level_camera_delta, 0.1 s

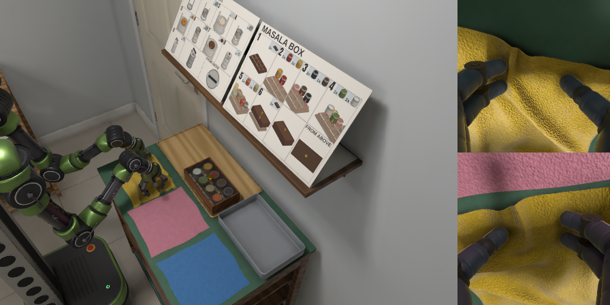R -339 1325 1034, -2 100 -1, -87 -2 -49, 51, tips 0 -35 145, 12 34 147, -12 34 147. L -436 1325 1182, -2 100 -1, 81 3 59, 52, tips 0 35 145, 12 -34 147, -12 -34 147. Base. Camera 1343, 0 72 69, 100 0 0

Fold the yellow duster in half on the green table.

R500504500500500501501t500499501i500500500m500500500 L500503500500500501499t500500500i500500500m500500500 B500500500
